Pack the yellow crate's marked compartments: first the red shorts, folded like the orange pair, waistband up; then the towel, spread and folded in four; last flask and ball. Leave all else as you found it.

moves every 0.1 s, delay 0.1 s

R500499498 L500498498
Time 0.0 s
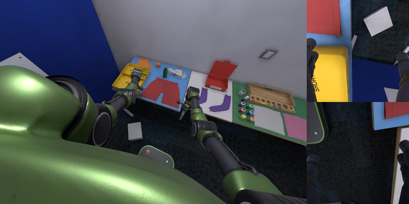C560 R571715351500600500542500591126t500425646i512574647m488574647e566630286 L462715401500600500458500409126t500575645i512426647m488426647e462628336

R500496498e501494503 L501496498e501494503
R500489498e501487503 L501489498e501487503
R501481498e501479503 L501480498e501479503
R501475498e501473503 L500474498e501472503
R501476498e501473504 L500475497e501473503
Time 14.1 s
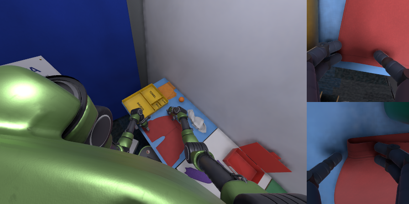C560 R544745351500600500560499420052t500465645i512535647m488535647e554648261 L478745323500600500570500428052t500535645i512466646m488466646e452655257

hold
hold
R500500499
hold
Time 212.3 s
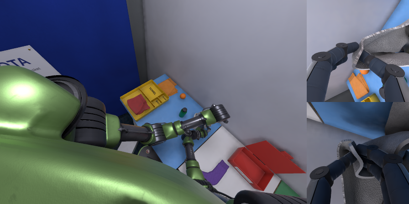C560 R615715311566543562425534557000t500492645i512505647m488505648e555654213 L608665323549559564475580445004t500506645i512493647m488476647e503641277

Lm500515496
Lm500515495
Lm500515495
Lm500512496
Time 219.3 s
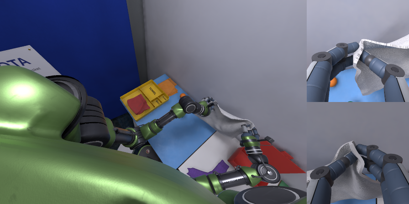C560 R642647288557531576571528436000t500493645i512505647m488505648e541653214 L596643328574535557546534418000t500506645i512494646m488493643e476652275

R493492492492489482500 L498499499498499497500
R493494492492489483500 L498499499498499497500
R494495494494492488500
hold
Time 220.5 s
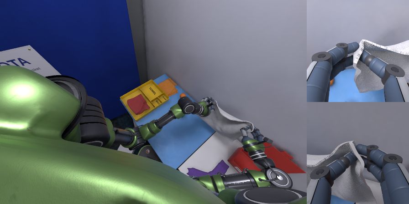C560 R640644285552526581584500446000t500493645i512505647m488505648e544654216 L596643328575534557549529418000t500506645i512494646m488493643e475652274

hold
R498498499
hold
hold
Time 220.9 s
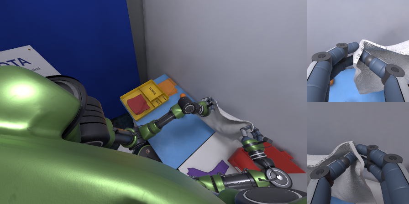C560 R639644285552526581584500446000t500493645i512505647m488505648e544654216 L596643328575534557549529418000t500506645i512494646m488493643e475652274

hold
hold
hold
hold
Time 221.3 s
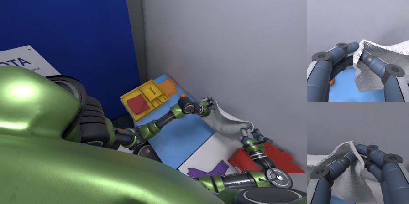C560 R639643285552526581584500446000t500493645i512505647m488505648e544654216 L596643328575534557549529418000t500506645i512494646m488493643e475652274

hold
hold
hold
hold
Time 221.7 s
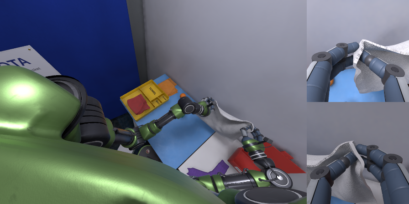C560 R639643285552526581584500446000t500493645i512505647m488505648e544654216 L596643328575534557549529418000t500506645i512494646m488493643e475652274

hold
hold
B492499500
B477496500
B461493500
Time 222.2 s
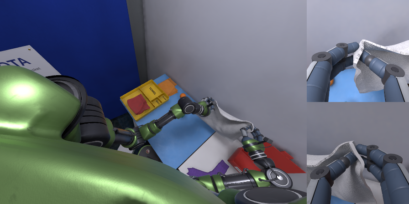C560 R639644284552527581584500446000t500493645i512505647m488505648e543654215 L596643327575534557549529418000t500506645i512494646m488493643e474652274

R497497492 B450492500
B444491500
B444491500
B450491500
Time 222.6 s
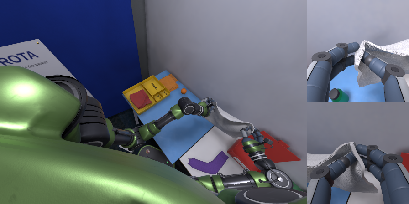C561 R637644286551526582585500447000t500493645i512505647m488505648e542654218 L594643329574534558550529418000t500506645i512494646m488493643e472653275

B462493500
B477496500
hold
hold
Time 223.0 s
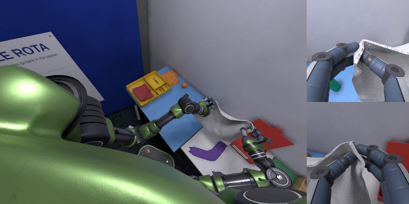C560 R638646292550526583586500448000t500493645i512505647m488505648e545656222 L594645334573534559551529419000t500506645i512494646m488493643e474655279

hold
hold
hold
hold
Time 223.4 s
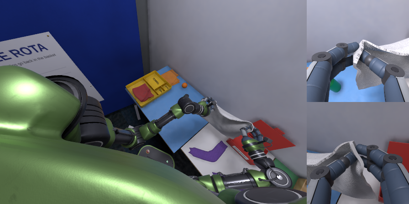C560 R638644290551527582585500447000t500493645i512505647m488505648e543654219 L594643333574534558550529419000t500506645i512494646m488493643e473652277

hold
hold
hold
hold
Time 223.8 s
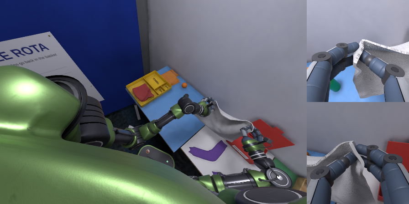C560 R637645292551526582585500448000t500493645i512505647m488505648e543655222 L593644334574534558551529419000t500506645i512494646m488493643e473654279

hold
hold
hold
hold
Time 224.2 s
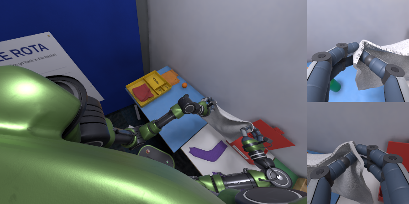C560 R637645292551526582585500448000t500493645i512505647m488505648e543655221 L593644334574534558551529419000t500506645i512494646m488493643e473654279

hold
hold
hold
hold
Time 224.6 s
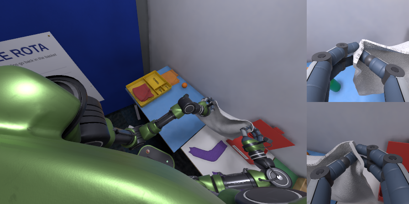C560 R637645292551526582585500448000t500493645i512505647m488505648e543655222 L593644334574534558551529419000t500506645i512494646m488493643e473654279

hold
hold
hold
hold
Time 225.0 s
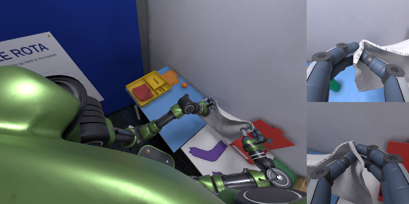C560 R637645292551526582585500448000t500493645i512505647m488505648e543655221 L593644334574534558551529419000t500506645i512494646m488493643e473654279

hold
hold
hold
hold
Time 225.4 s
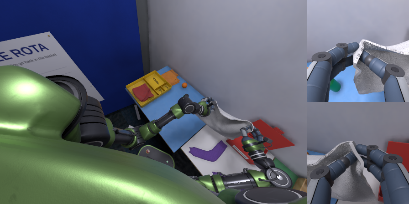C560 R637645292551526582585500448000t500493645i512505647m488505648e543655221 L593644334574534558551529419000t500506645i512494646m488493643e473654279

hold
hold
hold
hold
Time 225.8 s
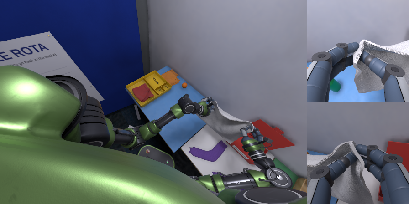C560 R637645292551526582585500448000t500493645i512505647m488505648e543655221 L593644334574534558551529419000t500506645i512494646m488493643e473654279

hold
hold
hold
hold
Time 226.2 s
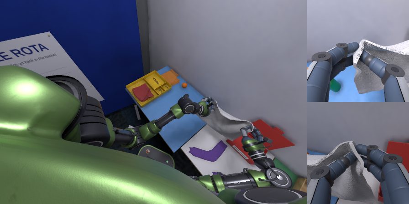C560 R637645292551526582585500448000t500493645i512505647m488505648e543655221 L593644334574534558551529419000t500506645i512494646m488493643e473654279

hold
hold
hold
hold
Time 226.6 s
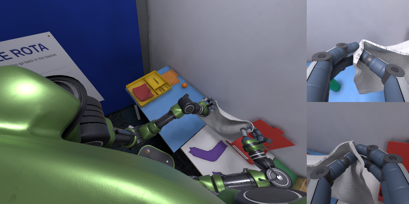C560 R637645292551526582585500448000t500493645i512505647m488505648e543655221 L593644334574534558551529419000t500506645i512494646m488493643e473654279

hold
hold
hold
hold
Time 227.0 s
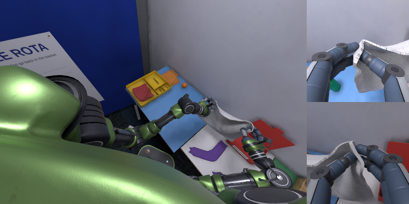C560 R637645292551526582585500448000t500493645i512505647m488505648e543655221 L593644334574534558551529419000t500506645i512494646m488493643e473654279

hold
hold
hold
hold
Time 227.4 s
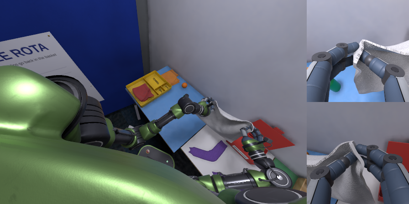C560 R637645292551526582585500448000t500493645i512505647m488505648e543655221 L593644334574534558551529419000t500506645i512494646m488493643e473654279

hold
hold
hold
hold
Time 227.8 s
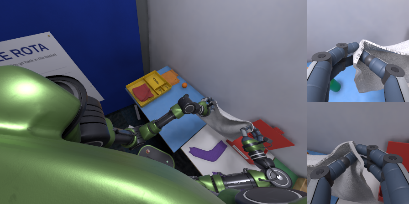C560 R637645292551526582585500448000t500493645i512505647m488505648e543655221 L593644334574534558551529419000t500506645i512494646m488493643e473654279

hold
hold
hold
hold
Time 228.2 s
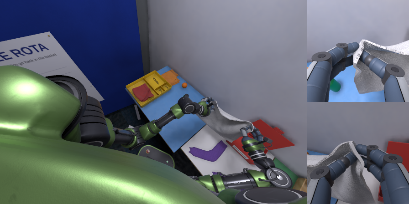C560 R637645292551526582585500448000t500493645i512505647m488505648e543655221 L593644334574534558551529419000t500506645i512494646m488493643e473654279

hold
hold
hold
hold
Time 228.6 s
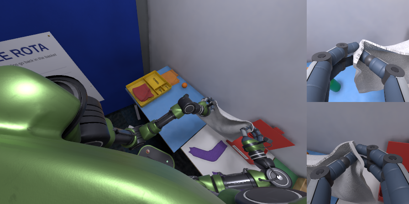C560 R637645292551526582585500448000t500493645i512505647m488505648e543655221 L593644334574534558551529419000t500506645i512494646m488493643e473654279

hold
R496500504 L494500502500499500500
R493500508499500500500 L489500504499498500500
R489501513498499500500 L484501506
R487501516498499501500 L481501507499497500500
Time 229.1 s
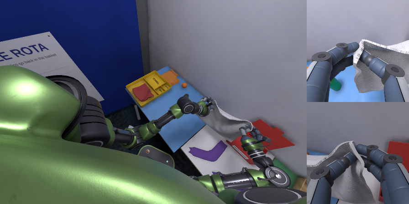C560 R636645294550527582585500448000t500493645i512505647m488505648e542655221 L592645335573534559552529419000t500506645i512494646m488493643e472654279

R485501518498499501500 L479502508499497500500
R484502519498499501500 L477503509498496500500
R483502520497499501500 L475504510498496500500
R482503521497498501500 L473504510498496500500
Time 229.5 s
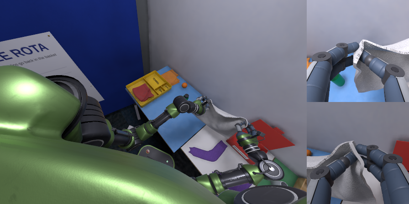C560 R632646299549529582586499449000t500493645i512505647m488505648e541655220 L586646338571536561554527421000t500506645i512494646m488493643e469655277

R481503522497498501500 L470504511498496500500
R480504522497498501500 L469505511498495500500
R479505522497498501500 L467505511498495500500
R478505522496498501500 L466506510498495500500
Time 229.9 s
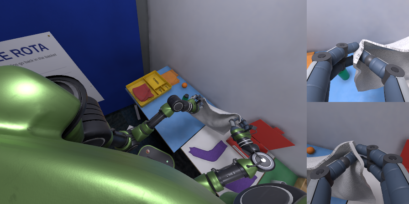C560 R627647306548533582587499450000t500493645i512505647m488505648e541655217 L577647341568537563558526422000t500506645i512494646m488493643e463655275

R477505522496498501500 L463506510498495500500
R476506522496498501500 L462507510498495500500
R476506522496499501500 L461507510498494500500
R475507521496498501500 L460508509497494500500
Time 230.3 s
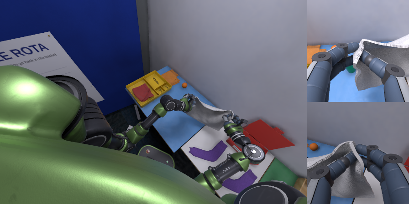C560 R620650314546537581588498452000t500492645i512505647m488505648e541654215 L566649345565539566562524425000t500506645i512494646m488493643e457656271

R474507521496498501500 L459508509497493500500
R473508520496497500500 L458509509497493500500
R469509518496497500500 L455509510497492501500
R464510516496497500500 L453510511496491501500
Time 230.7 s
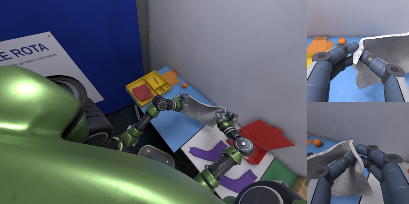C560 R612652320544541580589496454000t500492645i512505647m488505648e542654212 L553652348560541569567522429000t500506645i512494646m488493643e451656266

R459510513496497500500 L451511512496490500500
R455511511495496499500 L450512511496490500500
R453512507495496499500 L449512510496490500500
R453512504495496499500 L451512507496490501500
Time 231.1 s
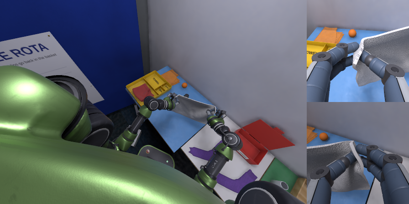C560 R599656325541545579590493457000t500492645i512505647m488505648e542654207 L538656352553544572573519435000t500506644i512494647m488493643e446655258

R455512499496497499500 L453512503496490501500
R458512495496497499500 L457512498496490501500
R464512491496497499500 L462512493496491501500
R469511487496497500500 L467511488496492501500
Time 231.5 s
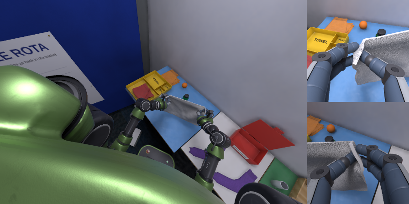C560 R585660325539548578591490460000t500492645i512505647m488505648e543652200 L523660353545548575580516442000t500506644i512494647m488493643e444653250

R473511483497497500500 L471511484497494501500
R477510480497497500500 L474511482498495501500
R480511478 L477510480
R483510477498498499500 L479510478499497500500
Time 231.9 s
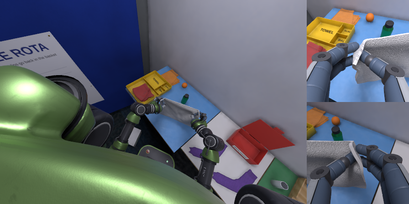C560 R577664320537551578593489464000t500492645i512504647m488505648e543650192 L514664348540551576583515446000t500506644i512494647m488493643e441650241

R485510475498499499500 L481510477498497501500
R487509474498498499500 L483509476498497501500
R489509474498499499500 L486508476499497501500
R492508474498499499500 L488508475499497501500
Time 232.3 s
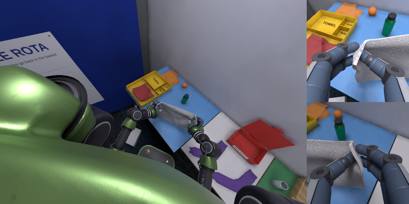C560 R572667313535552578593487466000t500492645i512504647m488505648e542646183 L509667341538553576584515448000t500506645i512494647m488493643e437646231

R493508474498499499500 L490508476
R495507474 L491507477499498501500
R496506475498499500500 L493506478499498500500
R498505478 L495505480
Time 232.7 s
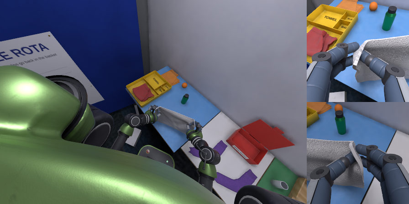C560 R569669305534553577594486468000t500492645i512504647m488505648e540641176 L506669334535554577585515450000t500506645i512494647m488493643e432641224

R499504484 L496504486
L498502493500499500500
hold
hold
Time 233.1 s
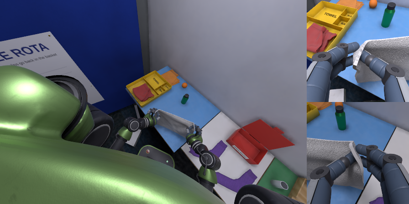C560 R568670301534554577594486469000t500492645i512504647m488505648e536637172 L505671329535554577586514451000t500506645i512494647m488493643e427638221

hold
hold
hold
hold
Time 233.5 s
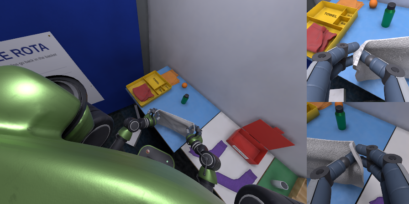C560 R568671300534554577594486469000t500492645i512504647m488505648e536637171 L505671329535554577586514451000t500506645i512494647m488493643e426637221

hold
hold
hold
hold
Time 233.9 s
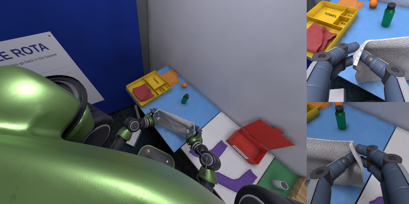C560 R568671300534554577594486469000t500492645i512504647m488505648e536637171 L505671329535554577586514451000t500506645i512494647m488493643e426637221

hold
hold
hold
hold
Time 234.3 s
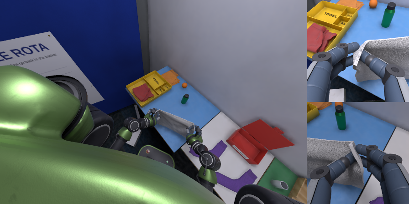C560 R568671300534554577594486469000t500492645i512504647m488505648e536637171 L505671329535554577586514451000t500506645i512494647m488493643e426637221

hold
hold
hold
hold
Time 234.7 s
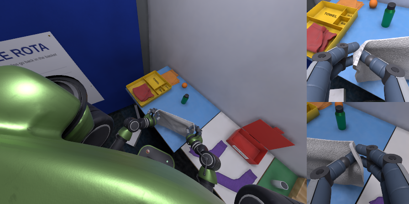C560 R568671300534554577594486469000t500492645i512504647m488505648e536637171 L505671329535554577586514451000t500506645i512494647m488493643e426637221

hold
hold
R504501504 L501502504
R505503508 L503503508500499501500
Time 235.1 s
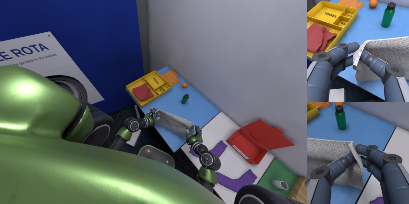C560 R568671300534554577594486469000t500492645i512504647m488505648e536637171 L505671329535554577586514451000t500506645i512494647m488493643e426637221

R506505513499500500500 L506505513
R507506515 L507506516499500501500
R508508517 L508508517
R508508518499501500500 L508509518499500501500
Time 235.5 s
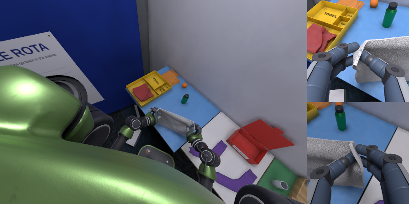C560 R569672304533555577594486469000t500492645i512504647m488505648e537640175 L506672333534555576586515451000t500506645i512494647m488493643e428640224

R508510519498501501500 L508510519498500501500
R509511520497501501500 L508511521498499501500
R509512521497500501500 L508512522497499501500
R510514522497500501500 L508514523497500501500
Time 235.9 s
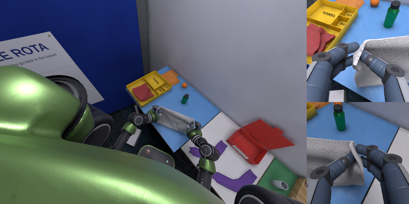C560 R571675310533557575594486469000t500492645i512504647m488505648e540644181 L509675338533557575586514451000t500506645i512494647m488493643e432644229

R510515523496500501500 L509515524497500502500
R511517523496500502500 L509516524496500502500
R511518523496500502500 L509518524496500502500
R512519523496500503500 L509519524495500501500
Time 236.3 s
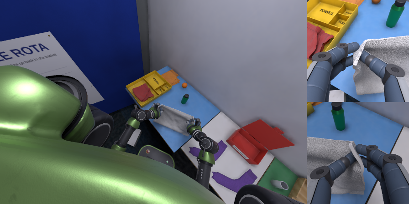C560 R574680317532560573594486470000t500492645i512504647m488505648e543648189 L511680345533560573586514450000t500506645i512494647m488493643e437648236

R512520523495500503500 L509520524494501501500
R512521523495500504500 L510521524494501501500
R512522523495500504500 L510522524494501502500
R512523523495499504500 L510523524494501502500
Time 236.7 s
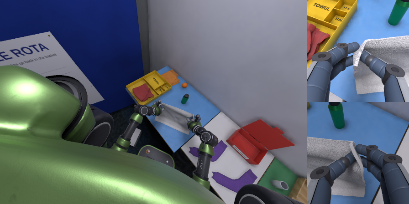C560 R577687324530565570595488471000t500492645i512504647m488505648e545652198 L514687352533564569585512449000t500506645i512494647m488493643e442652244

R512523522494499503500 L510523524494501502500
R512523522494499504500 L510523524493501502500
R512523522494499504500 L510523523493501502500
R512524521494499504500 L510524523493501502500
